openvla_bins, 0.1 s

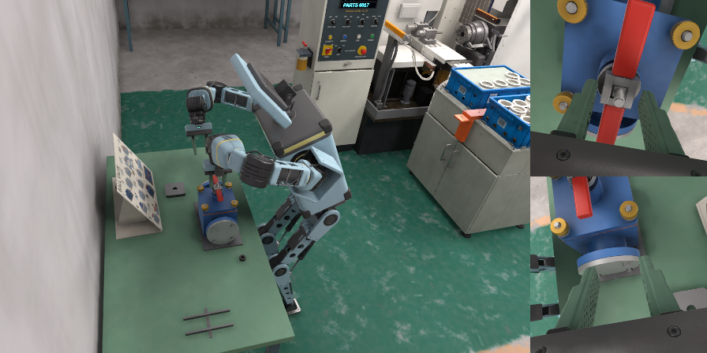R -281 -109 1818, 11 99 4, -96 12 -26, 40. L -198 33 1721, -8 77 63, 96 -10 25, 41. Base. Camera 1357, 8 -77 -63

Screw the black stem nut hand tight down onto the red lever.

138 141 127 100 133 121 92 134 127 116 127 133 133 95 128 128 128
